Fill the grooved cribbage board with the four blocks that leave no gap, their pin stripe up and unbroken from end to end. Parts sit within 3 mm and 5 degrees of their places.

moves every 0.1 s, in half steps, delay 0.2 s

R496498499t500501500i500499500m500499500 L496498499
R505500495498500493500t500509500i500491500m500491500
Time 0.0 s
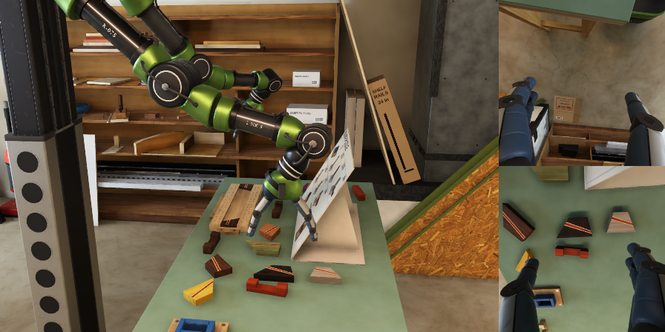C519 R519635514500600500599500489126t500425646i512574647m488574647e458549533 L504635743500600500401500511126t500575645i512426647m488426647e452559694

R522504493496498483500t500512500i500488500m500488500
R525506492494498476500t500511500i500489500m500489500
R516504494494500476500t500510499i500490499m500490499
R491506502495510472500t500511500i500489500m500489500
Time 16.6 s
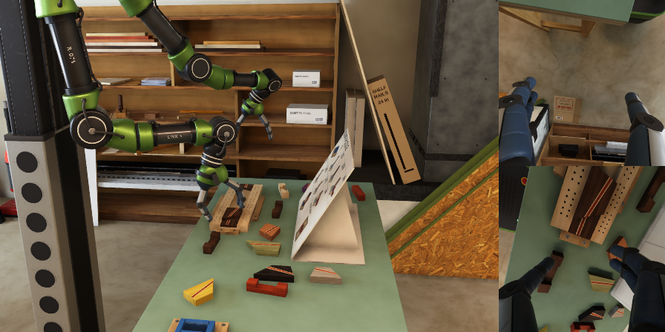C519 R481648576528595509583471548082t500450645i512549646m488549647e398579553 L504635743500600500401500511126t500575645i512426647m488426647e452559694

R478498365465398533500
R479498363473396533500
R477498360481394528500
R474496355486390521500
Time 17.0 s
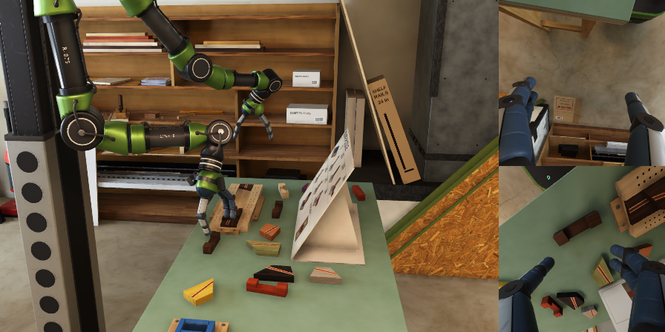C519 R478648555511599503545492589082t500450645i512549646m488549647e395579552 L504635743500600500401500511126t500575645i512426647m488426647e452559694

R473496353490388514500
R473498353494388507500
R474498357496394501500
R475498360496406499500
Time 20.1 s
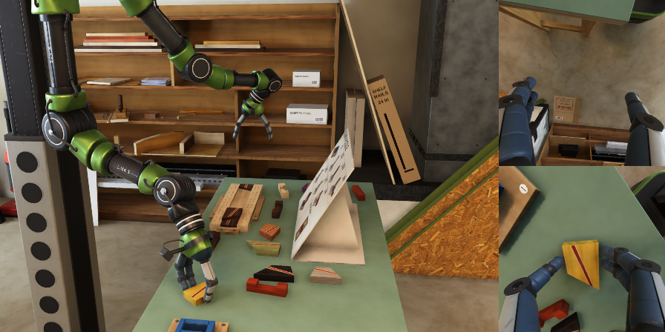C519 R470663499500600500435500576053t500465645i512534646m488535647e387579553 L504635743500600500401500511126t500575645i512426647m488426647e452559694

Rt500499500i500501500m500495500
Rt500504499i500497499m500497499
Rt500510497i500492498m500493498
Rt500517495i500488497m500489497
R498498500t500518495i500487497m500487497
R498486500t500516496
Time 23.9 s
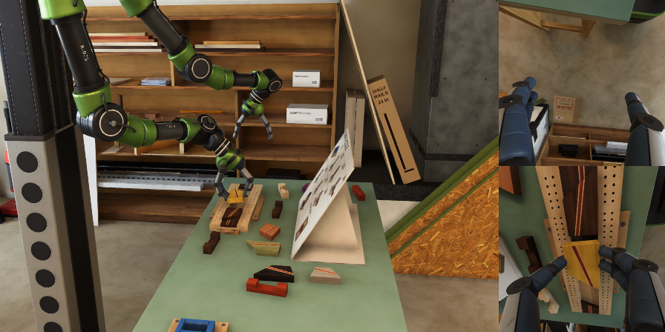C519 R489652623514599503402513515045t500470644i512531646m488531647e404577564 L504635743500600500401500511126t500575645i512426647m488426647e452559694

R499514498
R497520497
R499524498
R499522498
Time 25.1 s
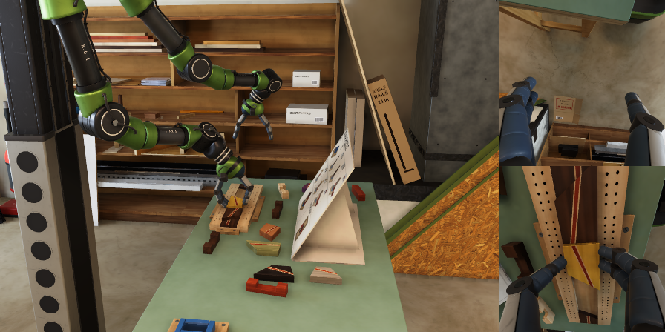C519 R489658622511599503402511515045t500470644i512531646m488531647e405577565 L504635743500600500401500511126t500575645i512426647m488426647e452559694

R502504499495500519500
hold
R502502499500500508500
R500504498
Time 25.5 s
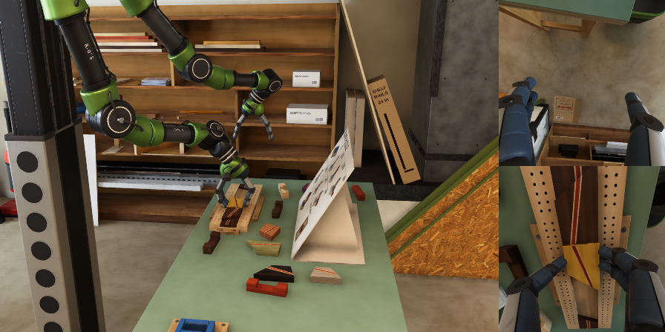C519 R489659622501600501401501515045t500469644i512531646m488531646e410576568 L504635743500600500401500511126t500575645i512426647m488426647e452559694

R500506498
R498506500500500500500
hold
hold
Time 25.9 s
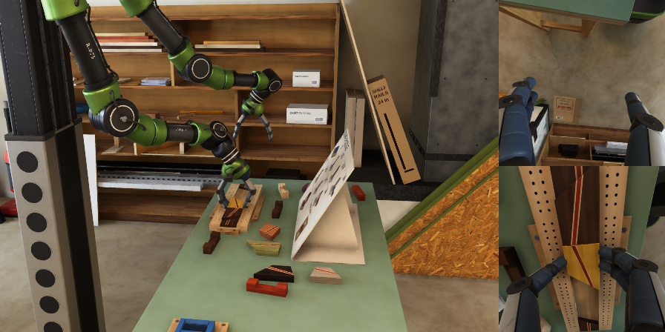C519 R489660622499600501401499515045t500470644i512531646m488531646e411575569 L504635743500600500401500511126t500575645i512426647m488426647e452559694

hold
Rt500511498i500490498m500490498 L509498506506504491500t500496500i500504500m500504500
R498506500t500504500i500497500m500496500 L518498511511506482500t500488500i500512500m500512500
R498504500t500499500i500501500m500501500 L516500496514506479500t500488500i500512500m500512500
R499500498t500498500i500502500m500502500 L508500467516500479500t500489500i500511500m500511500
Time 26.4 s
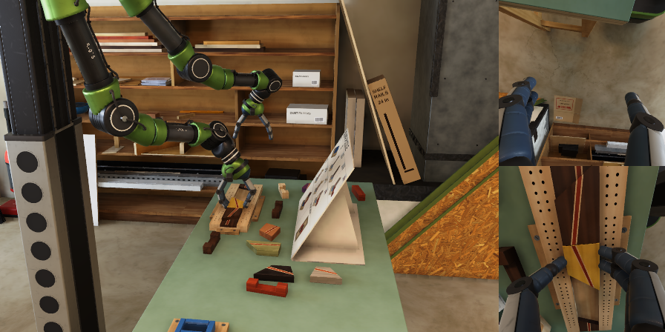C519 R489660622499600501401499515045t500470644i512531646m488531646e411575569 L504635743501600500401501512126t500574646i512427647m488427647e452559694

R497492497t500496500i500503500m500503500 L495504420517490473500t500489500i500511500m500511500
R496476493t500495500i500504500m500504500 L489504380517478463500t500489500i500511500m500511500
R492446473500504500500t500486500i500512500m500513500 L481504347512460453500t500497500i500502500m500502500
R489422446500510498500t500484501i500515500m500516500 L478502332502442449500t500485500i500511500m500511500
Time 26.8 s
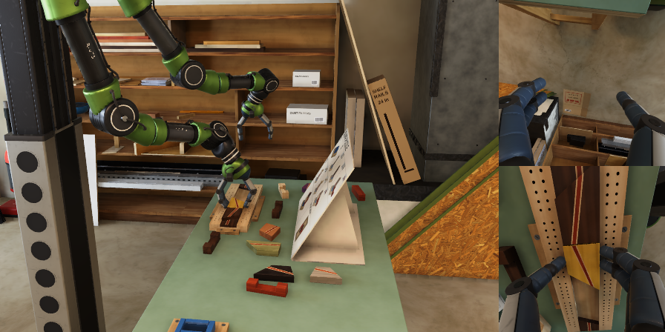C519 R489660622499600501401499515049t500467645i512534646m488533646e411575569 L507635740513599508402512513102t500560646i512441647m488441647e445566687

R483418409499524498500m500513500 L476502325487430453500t500496500i500504500m500504500
R479430377499536498500i500507500 L478504325473424460500t500487500i500511500m500511500
R476446358499548498500t500497500 L482506326459420473500t500503500i500499500m500499500
R476456348499556496500 L485506327450420485500
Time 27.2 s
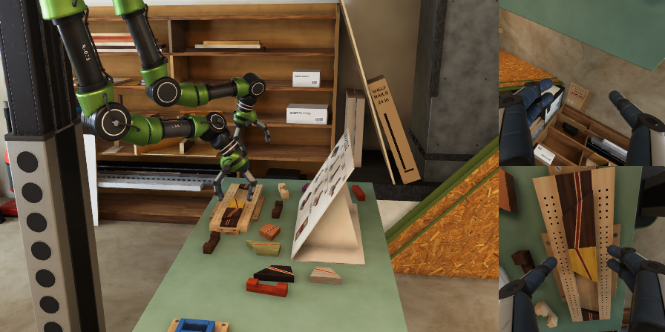C519 R488649613500600501402500522080t500451646i512548646m488548647e403578561 L505636713535592519409539483079t500548646i512452647m488452647e420578668

R475462343499560496500 L487506328446418501500
R474464341497562495500 L487506328447416516500t500503499
R472464340499564496500 L487504328451414531500
R472464340499564496500 L487504328457412541500
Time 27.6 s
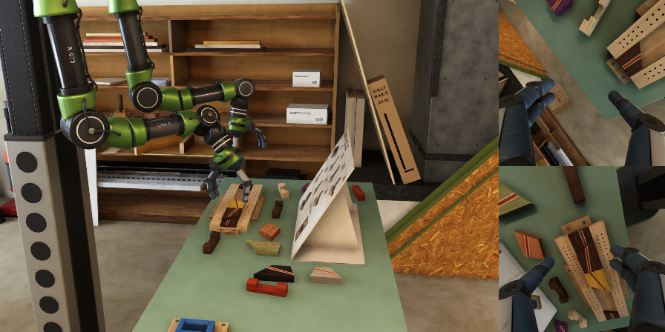C519 R485642592502600501411501546083t500450645i512549646m488549647e395579554 L503637689537592514427538443081t500550646i512451647m488451647e413579664

R474464341500564494500 L490504326467412541500
R473464343500564494500 L488504324476410537500
R473466343500564494500 L486506323483412529500
R472464340500564494500 L484506323487414517500
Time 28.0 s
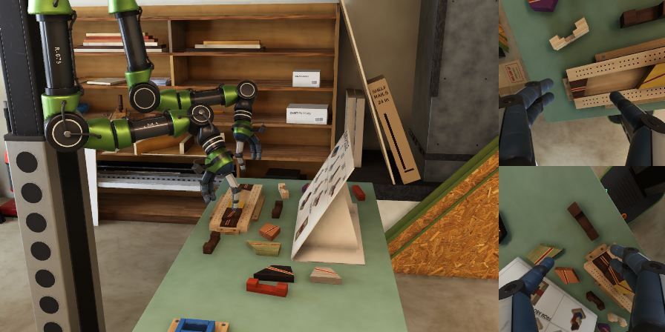C519 R481636568504600500432503573083t500450645i512549646m488549647e385579549 L501638662516599505460511409083t500551645i512451647m488451647e413579662

R472464340500562494500 L484506323491426510500
R472464340500560494500 L485506327495440505500
R473466343501550496500 L487504346496460501500
R476466350500538498500 L490504374
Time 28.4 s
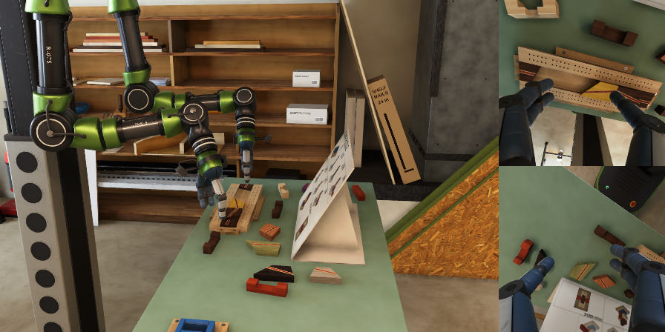C519 R477631543508600500460504592083t500450645i512549646m488549647e379579550 L498639634501600502504502400083t500551645i512451647m488451647e411579660

R479470371499524498500 L493504414496490499500
R482476399 L496502450
R487484435
R493490463
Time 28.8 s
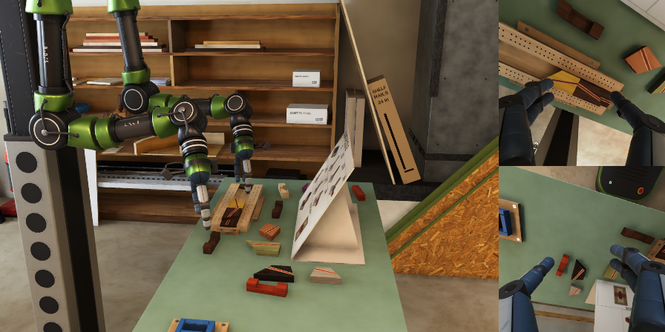C519 R473626519510600499483503598083t500450645i512549646m488549647e380579553 L496640613500600501521501402083t500551645i512451647m488451647e411579658

hold
R498498493
L500500500
hold
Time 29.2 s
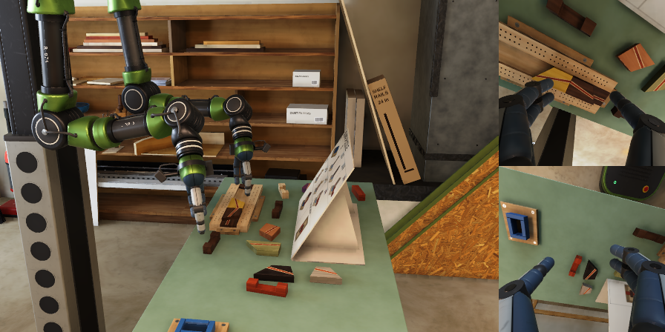C519 R472624511510599498485504599083t500450645i512549646m488549647e381579554 L496640610500600500522500402083t500551645i512451647m488451647e412579658

hold
hold
R498498501
hold
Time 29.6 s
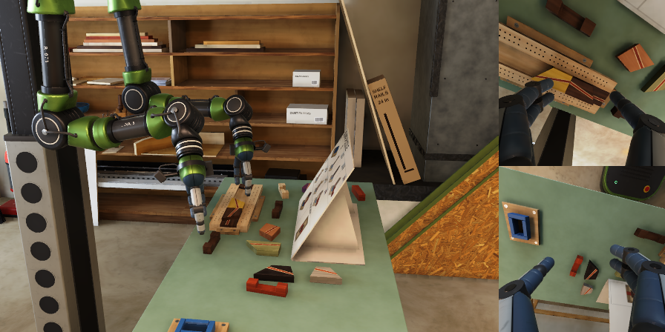C519 R472624510510599497485504599083t500450645i512549646m488549647e381579554 L496640609500600500522500402083t500551645i512451647m488451647e412579658

R497498503 L495498503
R497498503
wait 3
B503498497
R500498502 B511493487
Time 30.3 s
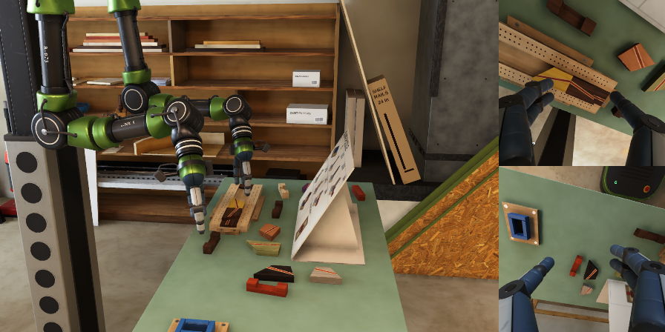C519 R471624511510599497485504599083t500450645i512549646m488549647e381579554 L496640610500600500522500402083t500551645i512451647m488451647e411579658

B522485473
B532476459
B541469449
B547465441
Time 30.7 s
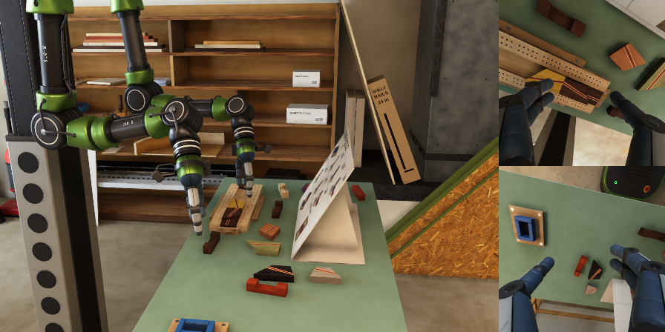C519 R471623505510599496489505599083t500450645i512549646m488549647e383579551 L499639603500600499518499402083t500551645i512451647m488451647e417579653

R502504492 B551463437
B550462436
R493496504500500500500 B547464440
B542469447
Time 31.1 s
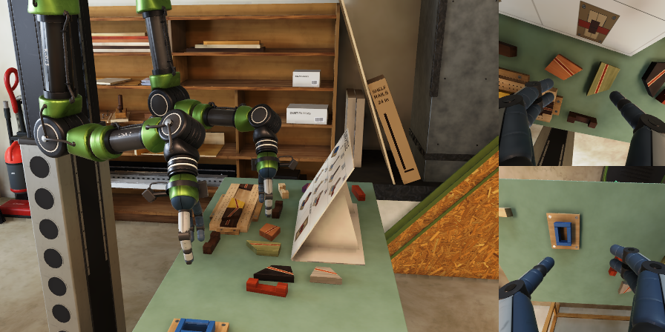C519 R470624468509599495508504600083t500450645i512549646m488549647e392579529 L516640559500600500499500400083t500551645i512451647m488451647e447579622

B534475457
B524482469
R498496508 B513491484
hold
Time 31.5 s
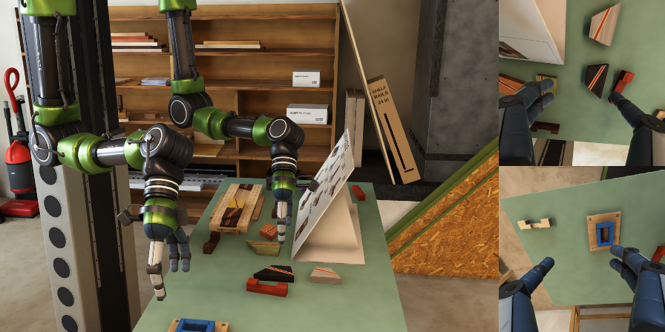C519 R463624444508600495521504598083t500450645i512549646m488549647e394579517 L521640528500600500486500401083t500551645i512451647m488451647e459579603

hold
hold
hold
hold
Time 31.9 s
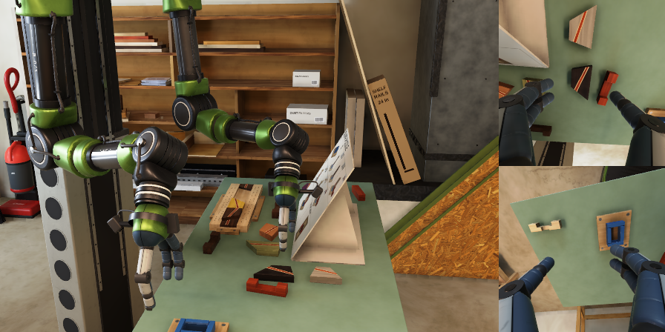C519 R461624439508599494524504597083t500450645i512549646m488549647e394579514 L522640522500600500483500401083t500551645i512451647m488451647e461579599

hold
hold
hold
hold
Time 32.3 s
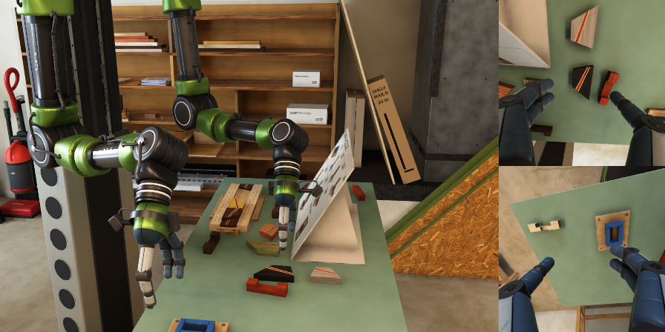C519 R462624439508600494524504597083t500450645i512549646m488549647e395579514 L522640521500600500483500401083t500551645i512451647m488451647e462579598

hold
hold
hold
hold
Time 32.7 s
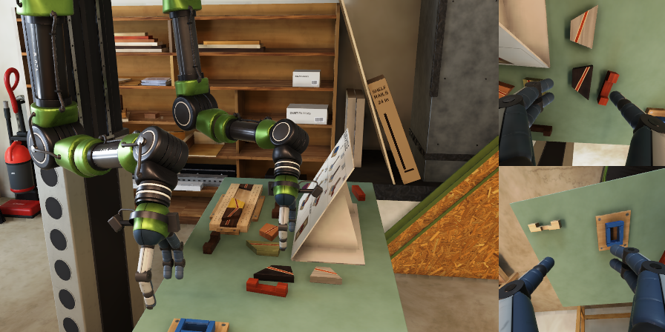C519 R462623440508599494524504597083t500450645i512549646m488549647e394579514 L522640522500600500483500401083t500551645i512451647m488451647e462579598

L499516498
L497530497
L494540499
L497540497
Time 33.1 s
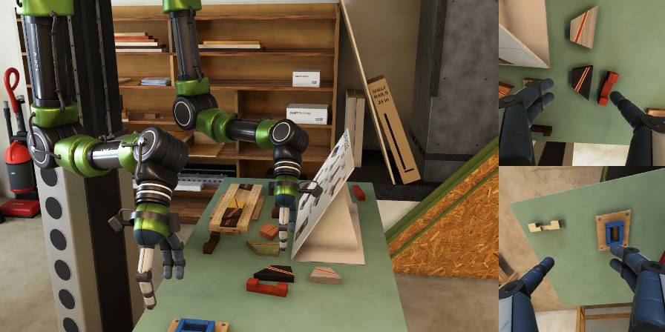C519 R462624439508600494524504597083t500450645i512549646m488549647e395579514 L522640522500600500483500401083t500551645i512451647m488451647e462579598

L496530499
L498518500
L498508500
hold
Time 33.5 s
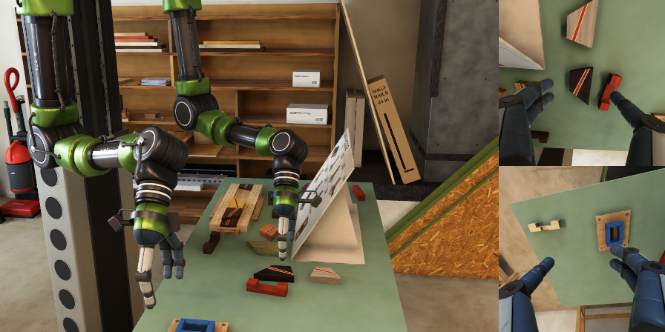C519 R462624440508599494524504597083t500450645i512549646m488549647e395579514 L522646521500600500483500401083t500551645i512451647m488451647e463579597

hold
hold
L495514505t500495500i500503499m500503499
L490528506t500494500i500504499m500504499
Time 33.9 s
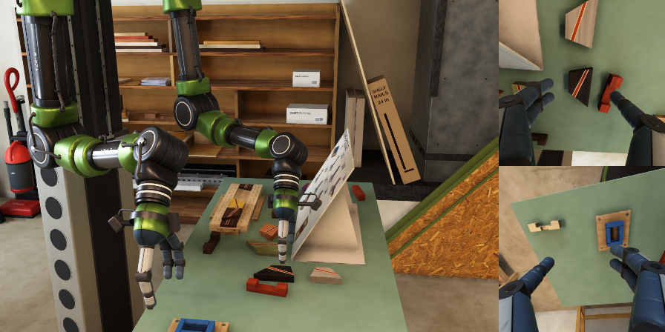C519 R462624439508600494524504597083t500450645i512549646m488549647e395579514 L522648521500600500483500401083t500551645i512451647m488451647e463579597

L485548509i500504500m500504500
L484558508t500494500i500505500m500505500
L485564509t500495500i500505500m500505500
L488560505t500495500i500505500m500505500
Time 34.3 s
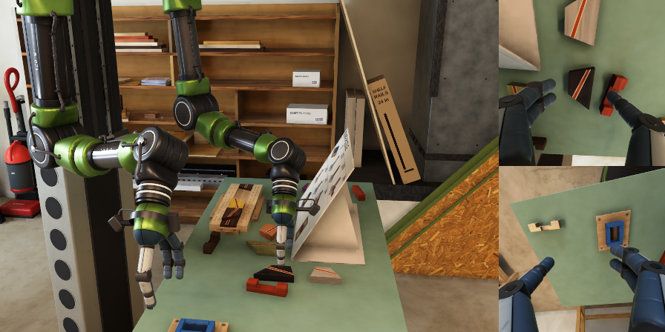C519 R462624439508600494524504597083t500450645i512549646m488549647e395579514 L520652521500600500483500401074t500546645i512454646m488454646e463579598

L493548504t500495500i500505500m500505500
L495536503500498498500t500495500i500505500m500505500
L498522501t500495500i500505500m500505500
L498512501t500495500i500505500m500505500
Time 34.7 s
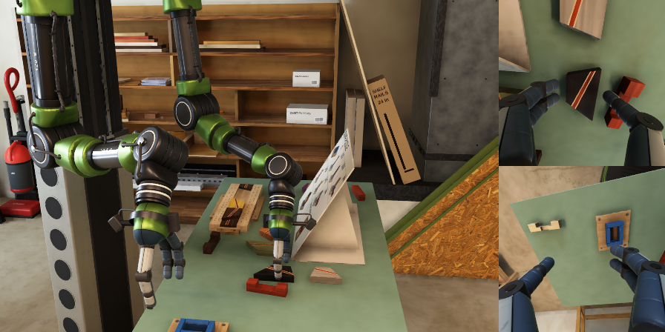C519 R462624439508600494524504597083t500450645i512549646m488549647e395579514 L519662522500600500484500401061t500539645i512461646m488461646e463579597

Lt500495500i500505500m500505500
Lt500495500i500505500m500505500
Lt500495500i500505500m500505500
Lt500495500i500505500m500505500
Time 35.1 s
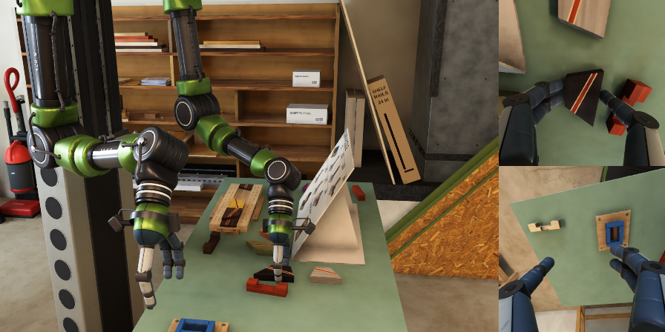C519 R462624439508599494524504597083t500450645i512549646m488549647e395579514 L519664522500600500484500401050t500533645i512466646m488466646e463579597

Lt500499500i500501500m500501500
Lt500494498i500504499m500504499
Lt500488497i500509498m500509498
Lt500483495i500513497m500513497
hold
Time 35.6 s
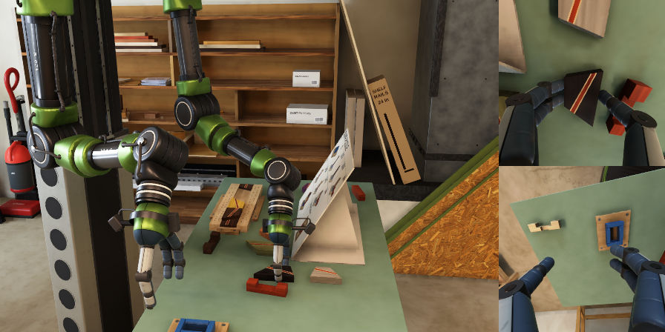C519 R462624439508600494524504597083t500450645i512549646m488549647e395579514 L519664522500600500484500401046t500531645i512468646m488468646e463579597

L498488501t500484496i500514497m500513497
L496472507500502502500
L489442526501506504500
L480422555502508509500
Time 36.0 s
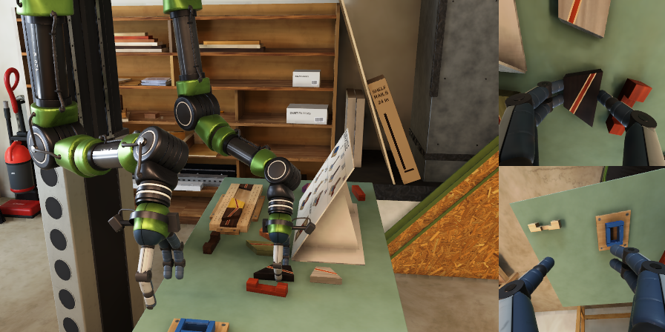C519 R462624439508600494524504597083t500450645i512549646m488549647e395579514 L519663522500600500484500401044t500530645i512468646m488468646e463579597

L475422593503506513500
L472438627502502517500
L481458650502490515500
L491470661503478513500
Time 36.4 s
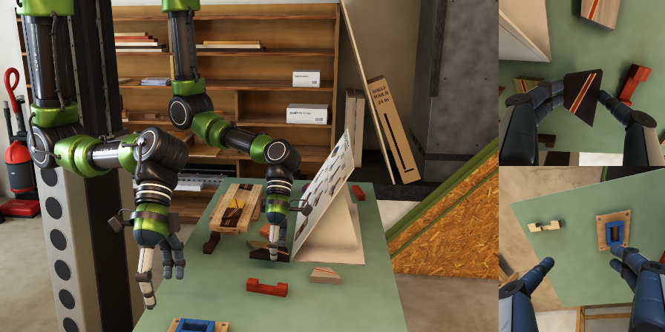C519 R462624439508600494524504597083t500450645i512549646m488549647e395579514 L515651534495600501481500402044t500530645i512468646m488468646e456579604

L502480665504466509500
L508486665504460509500
L512492666505460512500
L512498666505460514500
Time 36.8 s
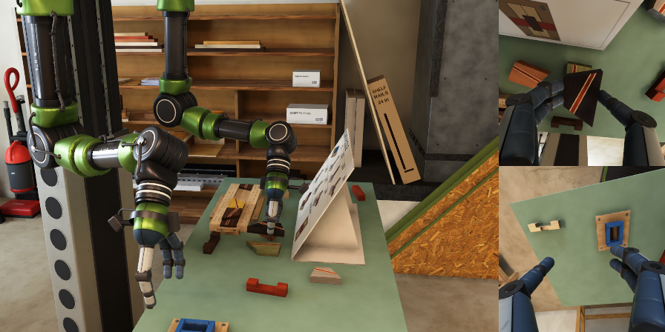C519 R462624440508599494524504597083t500450645i512549646m488549647e395579514 L515647559488599500495500400044t500530645i512468646m488468646e444578609

L510500667504460516500
L505502668504458516500
L497502668505454514500
L486504670505452512500
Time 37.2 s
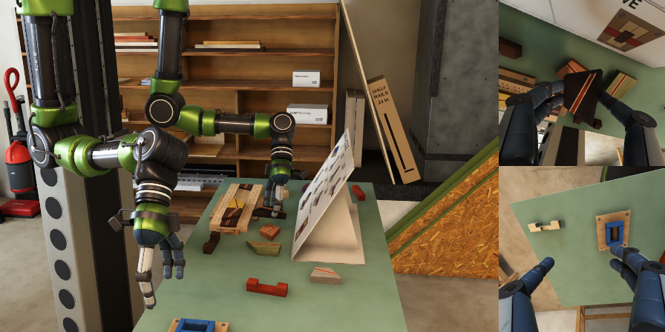C519 R462624440508599494524504597083t500450645i512549646m488549647e395579514 L517647582482598498514501401044t500530645i512468646m488468646e440578606

L473502666506448508500
L461502665507444506500
L444500659510434500500
L429502651515424498500
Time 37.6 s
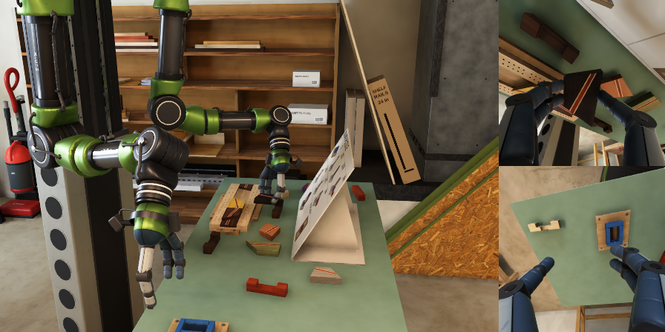C519 R462624440508599494524504597083t500450645i512549646m488549647e395579514 L515647611477597493544504410044t500530645i512468646m488468646e441578598

L415504635522408493500
L409506617532398489500
L413508594538398487500
L422512571538408489500
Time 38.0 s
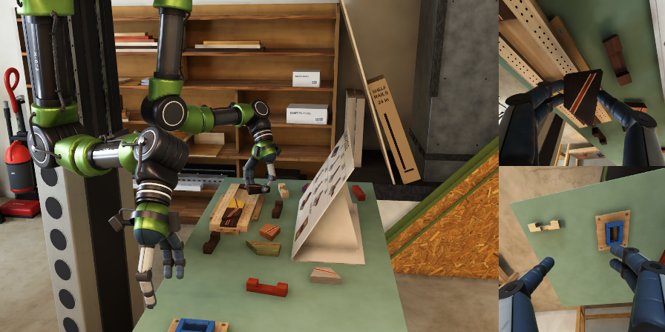C519 R462624440508599494524504597083t500450645i512549646m488549647e395579514 L503648634483598492579509440044t500530645i512468646m488468646e440576587

L443520548531430491500
L464526530522454493500
L481524518
L489516510506488500500
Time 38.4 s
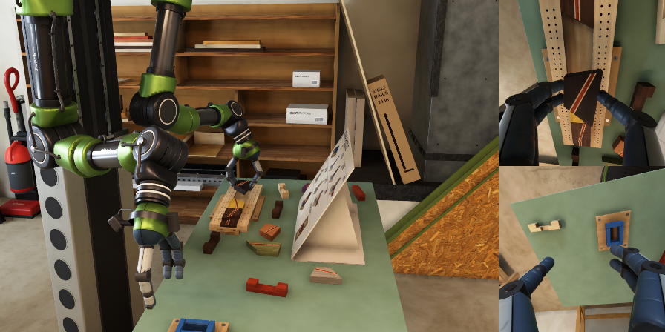C519 R462624439508599494524504597083t500450645i512549646m488549647e395579514 L494650643490599503597510480044t500530645i512468646m488468646e437573574

L495508505
L498504501502498500500
hold
hold
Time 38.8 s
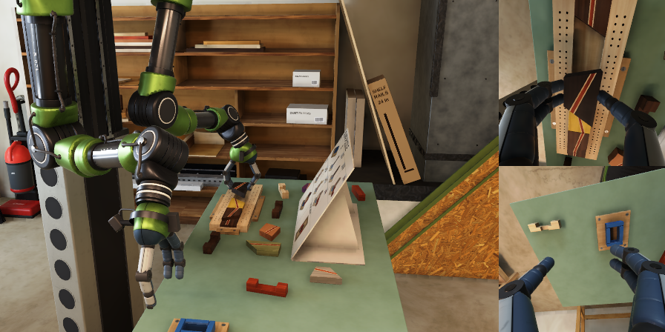C519 R462624440508599494524504597083t500450645i512549646m488549647e395579514 L493652644490599505598510485044t500530645i512468646m488468646e437572573

hold
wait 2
L500506502
L500514502500500502500
L500522502
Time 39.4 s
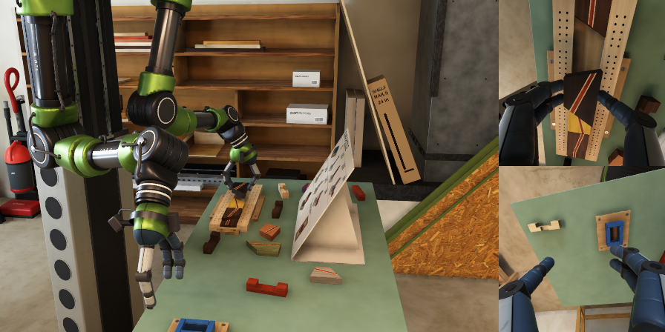C519 R462624440508599494524504597083t500450645i512549646m488549647e395579514 L493653644490599506598511485044t500530645i512468646m488468646e437572573

L500524502
L500524502
L500520500
L501514496
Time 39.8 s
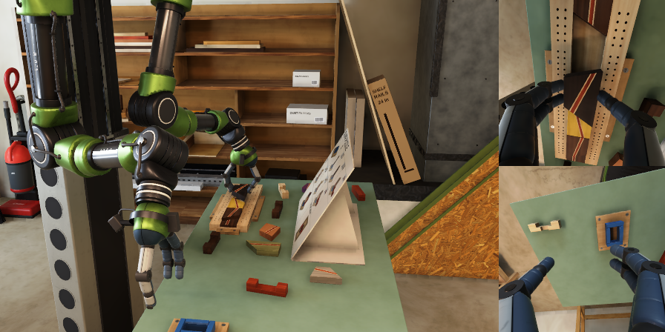C519 R462624440508599494524504597083t500450645i512549646m488549647e395579514 L493656644489599506598511485044t500530645i512468646m488468646e437572574

L501508494
L502504492500500498500
L502502492499500496500
L500502494496500493500
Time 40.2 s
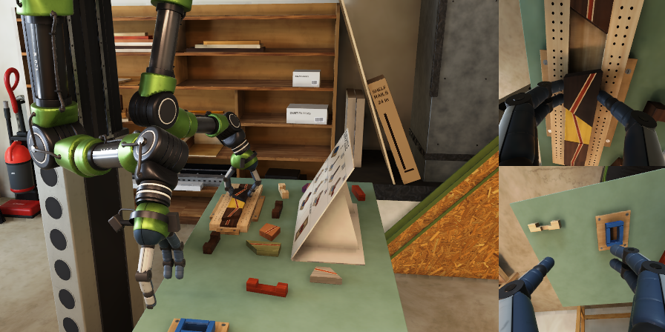C519 R462624440508599494524504597083t500450645i512549646m488549647e395579514 L493658644489599506598511485044t500530645i512468646m488468646e437573575

L499504498492500490500
L498506501491500487500
L497506503493500486500
L497504503
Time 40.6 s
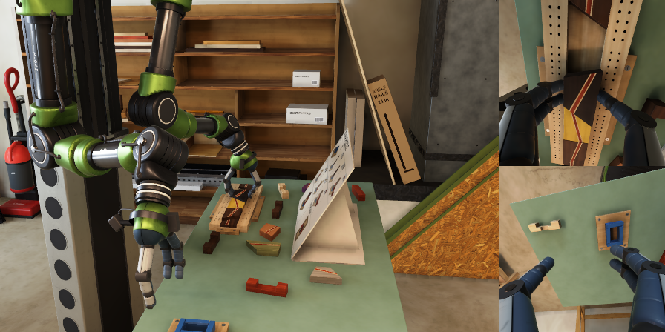C519 R462624440508599494524504597083t500450645i512549646m488549647e395579514 L493659643492600504598508485044t500530645i512468646m488468646e437572574

L497502503498500493500
L498502501
L498504501
hold
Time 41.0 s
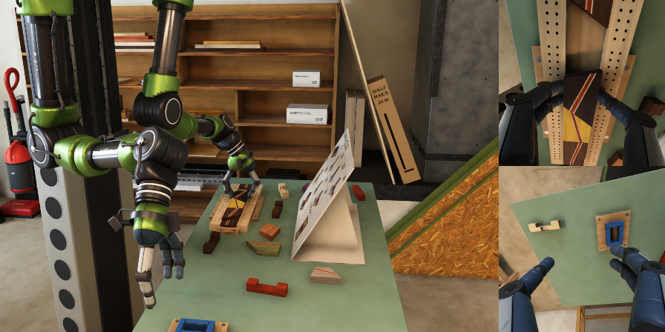C519 R462624440508599494524504597083t500450645i512549646m488549647e395579514 L493660643498600501599502484044t500530645i512468646m488468646e440573573

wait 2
L498506501t500493499i500507499m500507499
Lt500501500i500501500m500501500
L498504501t500502500i500498500m500498500
L498502500t500503500i500497500m500497500
L500492500t500503500i500496500m500496500
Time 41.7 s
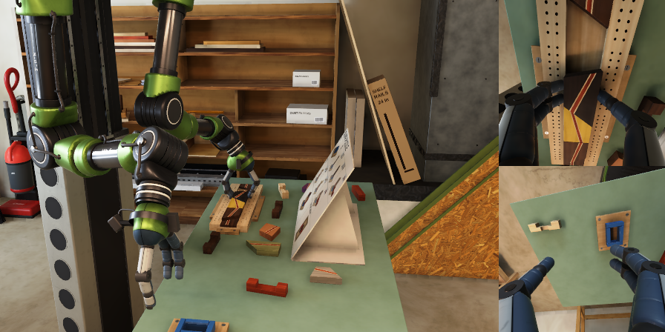C519 R462624439508599494524504597083t500450645i512549646m488549647e395579514 L493660643499600501599501484047t500531645i512467646m488468646e441573573

L503478503t500509500i500492500m500491500
L525452515500502500500t500518500i500484500m500484500
L552434530500506500500t500516501i500487500m500487500
L589438547500514500500
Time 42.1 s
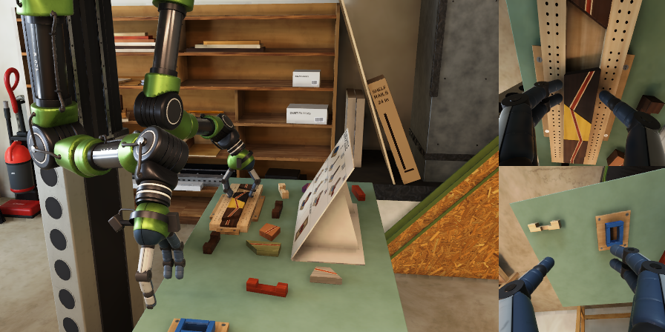C519 R462624440508600494524504597083t500450645i512549646m488549647e395579514 L493658643499600501599501484057t500537645i512462646m488462646e441573573

L617456560498520500500m500497500
L637476571498524500500
L646488576498526500500
L648494576499526498500
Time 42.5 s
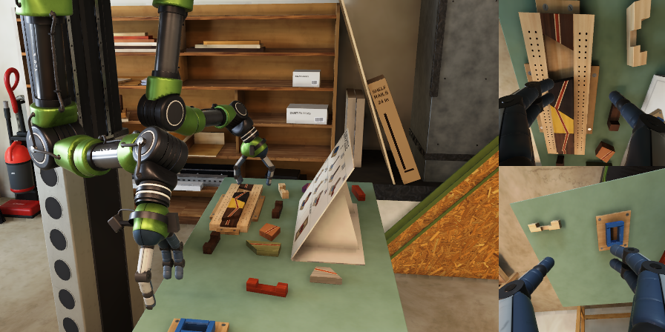C519 R462624439508599494524504597083t500450645i512549646m488549647e395579514 L507649650499600501597501477082t500550646i512451646m488451646e441575582

L648494574499526498500
L647494574499526498500
L645492571499526498500
L632492566499520498500
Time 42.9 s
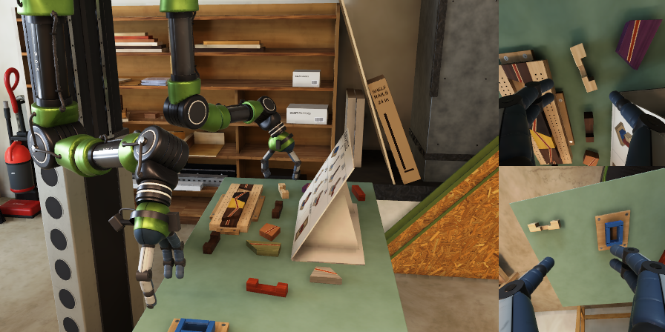C519 R462624440508599494524504597083t500450645i512549646m488549647e395579514 L534649663499600500592501462082t500550646i512451646m488451646e459579608

L615494560499514498500
L588494545
L560496532
L535496517
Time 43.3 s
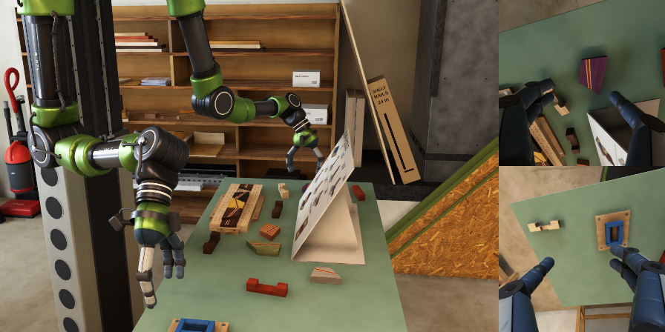C519 R462624440508600494524504597083t500450645i512549646m488549647e395579514 L552648672499600499589500454082t500550646i512451646m488451646e473576621

L516496508
L505496503
hold
hold
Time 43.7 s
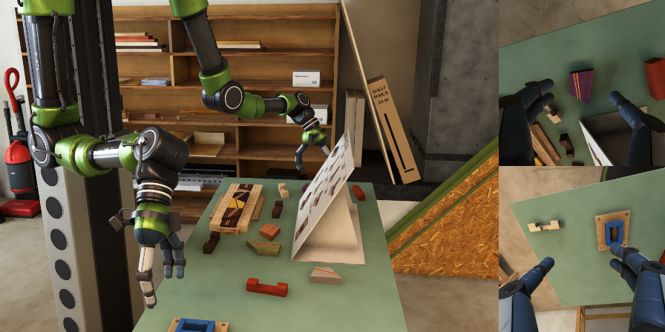C519 R462624440508599494524504597083t500450645i512549646m488549647e395579514 L558648675500600499588500453082t500550646i512451646m488451646e480573627

hold
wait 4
L492510492t500495500i500506500m500505500
L489526487
L484546482m500505500
